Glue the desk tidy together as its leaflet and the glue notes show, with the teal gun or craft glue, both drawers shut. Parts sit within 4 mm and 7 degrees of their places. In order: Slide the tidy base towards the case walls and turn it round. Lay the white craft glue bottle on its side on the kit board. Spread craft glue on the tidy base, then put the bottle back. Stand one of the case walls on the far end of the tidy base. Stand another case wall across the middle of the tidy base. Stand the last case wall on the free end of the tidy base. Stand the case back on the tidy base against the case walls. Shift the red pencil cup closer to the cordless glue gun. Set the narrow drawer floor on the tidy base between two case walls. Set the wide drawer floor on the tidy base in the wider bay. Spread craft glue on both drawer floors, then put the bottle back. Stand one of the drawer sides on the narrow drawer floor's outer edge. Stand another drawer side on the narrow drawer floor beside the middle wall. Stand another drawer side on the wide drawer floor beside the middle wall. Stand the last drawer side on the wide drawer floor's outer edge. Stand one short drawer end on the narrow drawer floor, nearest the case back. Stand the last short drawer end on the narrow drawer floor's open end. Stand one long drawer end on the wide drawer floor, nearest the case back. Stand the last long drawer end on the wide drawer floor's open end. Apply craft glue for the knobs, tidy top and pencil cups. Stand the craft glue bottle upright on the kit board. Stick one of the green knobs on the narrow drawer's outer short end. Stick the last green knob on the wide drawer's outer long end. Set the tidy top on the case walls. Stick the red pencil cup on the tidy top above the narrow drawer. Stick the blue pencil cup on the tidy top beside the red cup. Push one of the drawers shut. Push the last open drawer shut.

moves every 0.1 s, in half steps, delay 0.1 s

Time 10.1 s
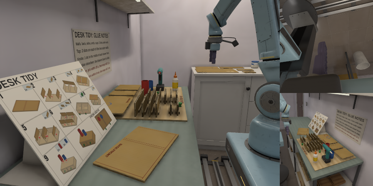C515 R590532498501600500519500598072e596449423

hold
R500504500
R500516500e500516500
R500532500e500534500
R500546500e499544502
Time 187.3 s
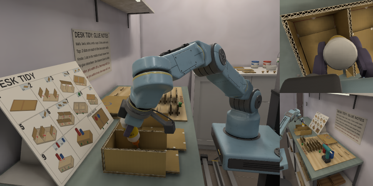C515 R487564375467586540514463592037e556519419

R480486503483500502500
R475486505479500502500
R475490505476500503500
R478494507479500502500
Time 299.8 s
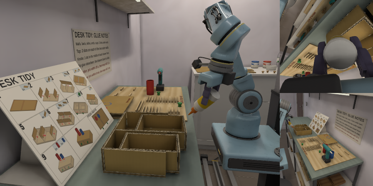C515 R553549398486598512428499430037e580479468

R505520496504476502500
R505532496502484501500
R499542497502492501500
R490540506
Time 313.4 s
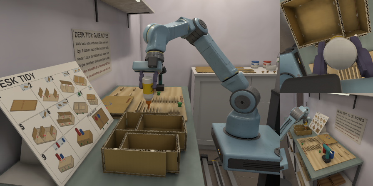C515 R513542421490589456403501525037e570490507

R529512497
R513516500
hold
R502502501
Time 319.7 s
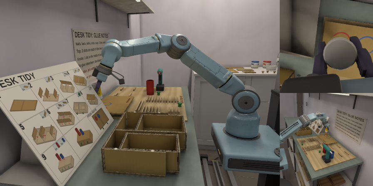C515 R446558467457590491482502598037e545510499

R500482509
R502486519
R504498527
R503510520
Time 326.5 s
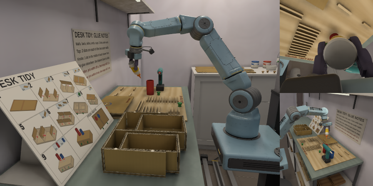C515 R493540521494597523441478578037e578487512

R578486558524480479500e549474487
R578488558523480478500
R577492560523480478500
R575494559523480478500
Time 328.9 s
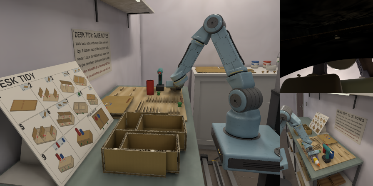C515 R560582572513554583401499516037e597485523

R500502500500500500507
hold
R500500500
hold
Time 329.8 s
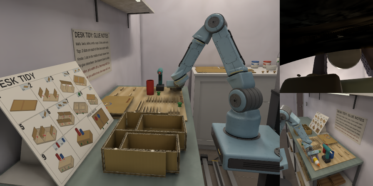C515 R561582571513557581401500516044e599484522

R501502498471500503500
R499502497468500506500
R499502497465500507500e538494501
R499502497463500506500
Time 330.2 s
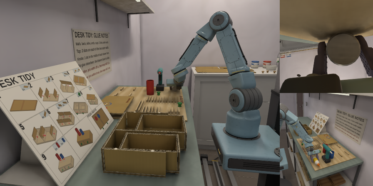C515 R561583571511572568401500516044e605482520

R501502498464500504500
R499502497466500505500
R499502497465500507500
R499502497463500506500
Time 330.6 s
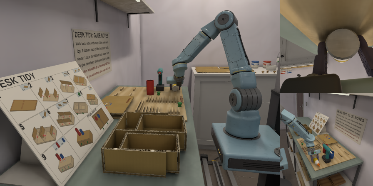C515 R560583570507588547401500516044e612482522

R500502496464500504500e536520539
R500502496466500505500
R500502496466500505500
R500502496464500504500
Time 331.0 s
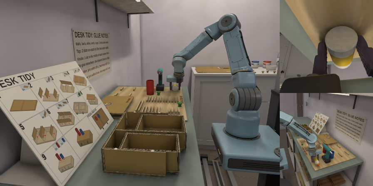C515 R560583570503597522401499516044e619485530

R499502497463500506500
R499500497463500506500
R500500496464500504500
R500500496464502504500
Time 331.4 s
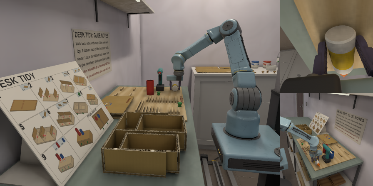C515 R560583569499600496401499515044e625492539

R500500496466502505500
R500500496466500505500
R499500497466500505500
R499498497469500504500e512542538
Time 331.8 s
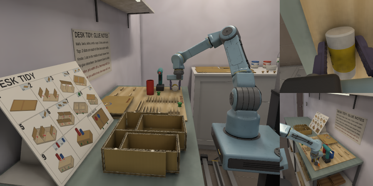C515 R560583568494594467401499516044e629502550

R499498497473500504500
R496500498483500502500
R494500499488500501500
hold
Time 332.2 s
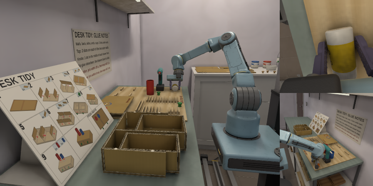C515 R560582567492587452401499516044e630508554

hold
hold
R500502500500500500491
hold
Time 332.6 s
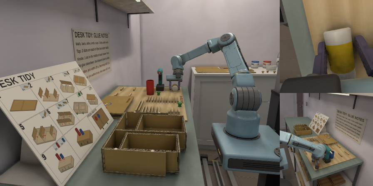C515 R559582567492586450401500516044e630509555

hold
R500500500500500500495
hold
hold
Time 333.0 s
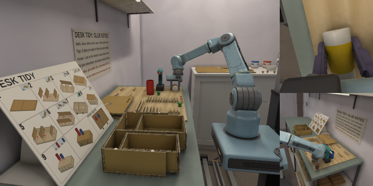C515 R559583567492586450401500516037e630509555

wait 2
R500494500507500499500
R499488502514500498500
R499486502524502497500
R501490503531502496500
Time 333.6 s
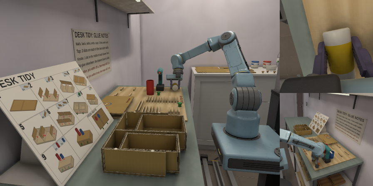C515 R559581568492590456401500516037e630506553

R501492503534500495500
R500492504537498494500
R500492504537500494500
R501492503536500496500
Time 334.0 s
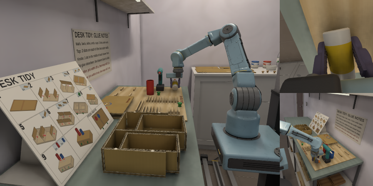C515 R559579568497598482401500516037e627497544

R502494505536500496500
R501494503537500494500
R501496503537500494500
R500496504537500494500e475472456
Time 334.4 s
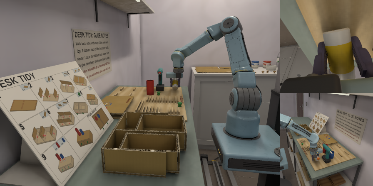C515 R560578569501600509401499517037e623488533

R500496504537500494500
R501496503537500494500
R501496503537500494500
R502496505537500494500
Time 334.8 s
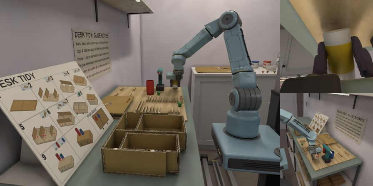C515 R560578570506593535401500517037e617482523

R501496503537498494500
R501498503537498494500
R501498503537500494500
R501500503537500494500
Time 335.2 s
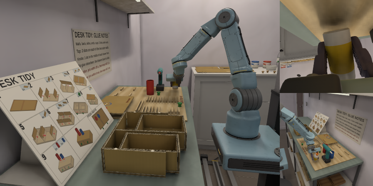C515 R560577571509580559401500516037e610479517

R501500503537500494500
R499502502536500496500
R499502502533500497500
R499504502527500496500
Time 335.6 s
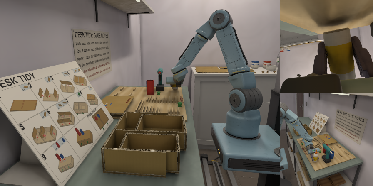C515 R560578571512561578401499516037e602481517

R499508502518500496500
R500510500510500498500
hold
R500502500
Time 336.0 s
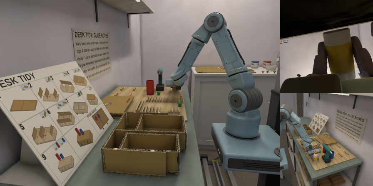C515 R560580572513551585401499516037e596484520

hold
hold
R501500498500500500513
hold
hold
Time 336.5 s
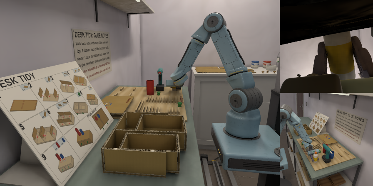C515 R560580571513551585401499516039e596484520

hold
hold
R504500500
R510500498
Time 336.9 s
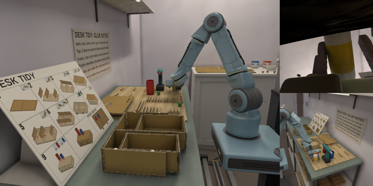C515 R560580571513551585401499516050e596484520

R509500500
hold
R500500500
hold
R499498497
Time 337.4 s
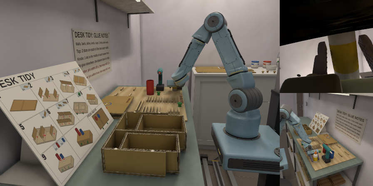C515 R561580571513551585401499516050e597483519

R498490483e504496493
R496482469
R496476460
R492476458500500500481
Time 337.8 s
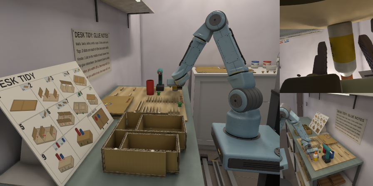C515 R561577567513551585401499516050e598482517

R493482465498500499500
R497490471494498499500
R495496470487496498500
R494500463481494497500
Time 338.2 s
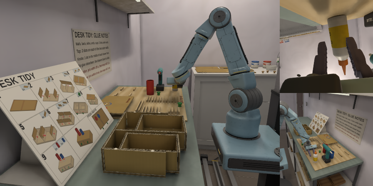C515 R559573559513554583401500515031e599479510

R492502453472492497500
R494502445468490497500
R491502439465490498500
R491504439463490497500e529488465
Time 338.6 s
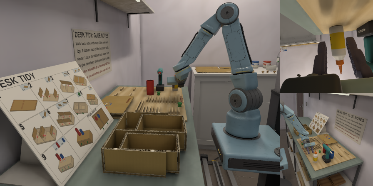C515 R558574548509570571400505507031e604475502

R491502439463488497500
R491502439463490497500
R490502436465490498500
R492502437463490497500
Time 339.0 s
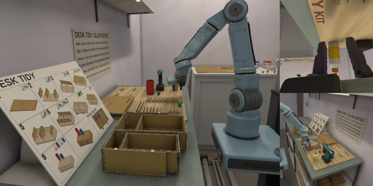C515 R555574535505586551400507498031e609472494

R492500437463488497500
R489500438464488495500
R492500437464490495500e507500504
R492500437463490497500e507500513
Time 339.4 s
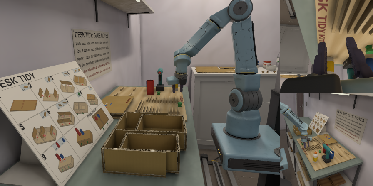C515 R553574521504596527401508486031e611471489

R494500438463490497500
R494500436462490494500
R493498436462490494500
R494496438463490497500
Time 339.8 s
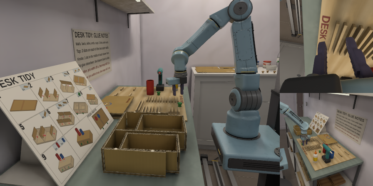C515 R552573507505600501403505477031e612472492

R494496441466490496500
R496498446469490495500
R496498460475492496500
R497498471483496498500
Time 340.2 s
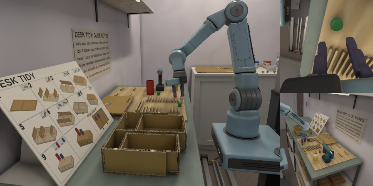C515 R550572494508597477405501468031e612474503

hold
R500500496
hold
hold
R501514498
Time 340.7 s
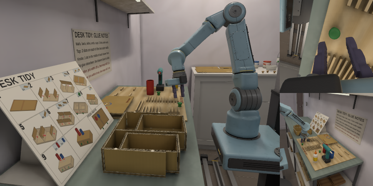C515 R550572492509596474405500468031e611475505

R503526495
R503534490
R504536488
R500528491499500502500
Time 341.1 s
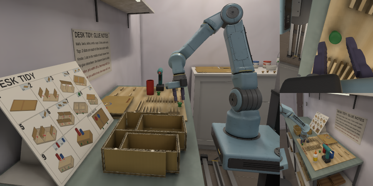C515 R550577491509596473405500468031e609476508

R496520494
R496510495
hold
hold
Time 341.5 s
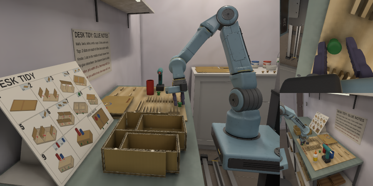C515 R550582489508596473405499468031e606478511

R500500500500500500487
hold
hold
R499500502500500500491
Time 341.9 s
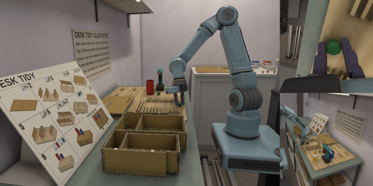C515 R550582489508596473405499468022e605478511

hold
hold
hold
hold
R497486489502498501500
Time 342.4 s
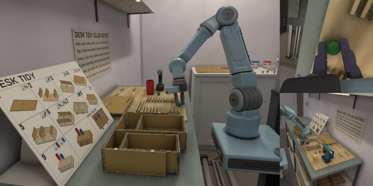C515 R550582489508596473405499468021e605478511

R490474477506496505500
R479468453511492514500
R471470433515488519500
R468472418518484523500
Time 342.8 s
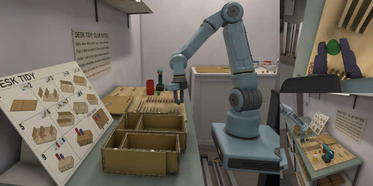C515 R546576482503598479407495463021e607475503

R464476412519482525500
R465478410520482526500
R468480414520484526500
R474482424518484523500
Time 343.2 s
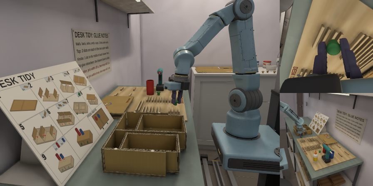C515 R539571462486599494415485450021e608471485

R477486434514486521500
R478488437514488521500e479504501
R481486432517486520500e466506509
R480486429517486520504e456508507
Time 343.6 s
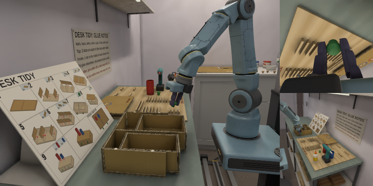C515 R534568447471596504423479439021e606471479

R482488430516486522500e450510501
R486490436516486522500e453510491
R486490439516486522500e459510479
R488490435516486522500e460512468
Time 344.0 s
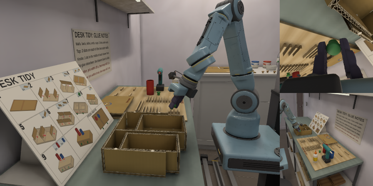C515 R530565432456589511434477429021e596473480

R491490435517486520500
R493490431518486523500
R493490427519484525500
R496490424520482526500
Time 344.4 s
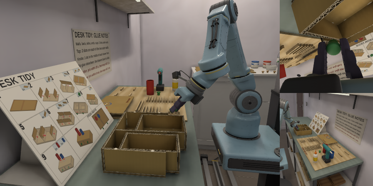C515 R528564417441579517446477419021e587476471

R497492422520482526500
R499496423520482526500
R503498425520482526500
R507500425520484526500
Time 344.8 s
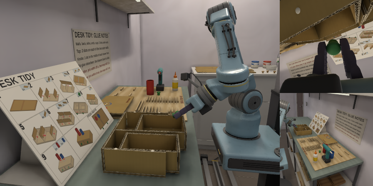C515 R527562400425563519462482409021e579481457

R510504424520484526500
R511512427520482526500
R512518428520482526500
R514530433519484523500e495542419
